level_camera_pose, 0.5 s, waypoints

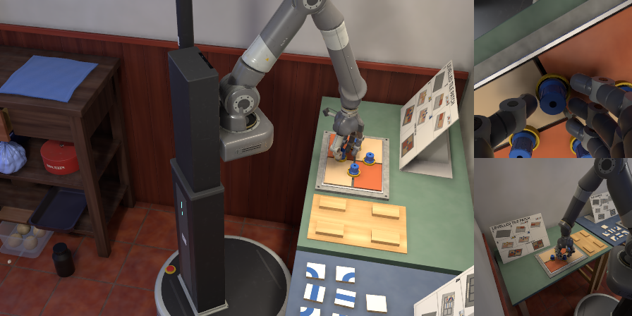R 405 1330 1694, 1 100 0, 68 -1 74, 36, tips 0 -31 176, 30 28 178, 0 29 178, -30 28 178. Base. Camera 1390, 0 63 78, 100 -1 0
R601832673501600500568499574036t500500500i500500500m500500500r500500500 B500500500

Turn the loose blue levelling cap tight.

R602832675500600501472499596036t500499500r500499499
